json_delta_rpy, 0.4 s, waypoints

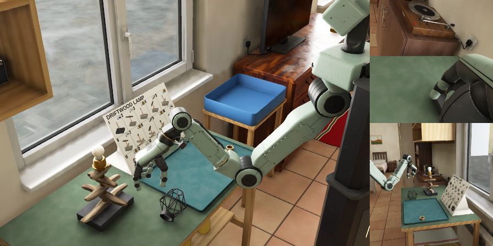R 330 558 232, -19 8 -98, 35 94 0, 43, tips 19 13 149, 20 98 151, 8 52 89, -13 49 79. Base. Camera -708 1046 1196, 73 -44 -53, -52 -85 0

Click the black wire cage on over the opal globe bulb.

{"arm": {"position": {"x": 39.3, "y": -68.5, "z": -39.0}, "rotation": {"roll": 4.9, "pitch": 13.8, "yaw": -9.6}, "grip": 0.39, "thumb": {"thumb_x": -0.1, "thumb_y": -0.6, "thumb_z": -0.4}, "index": {"index_x": -0.2, "index_y": 1.2, "index_z": -1.3}, "middle": {"middle_x": 0.0, "middle_y": 0.1, "middle_z": -0.1}, "ring": {"ring_x": 0.0, "ring_y": -0.3, "ring_z": 0.0}}, "base": {"forward": -0.3, "left": 0.0, "turn_left": 0.0}}
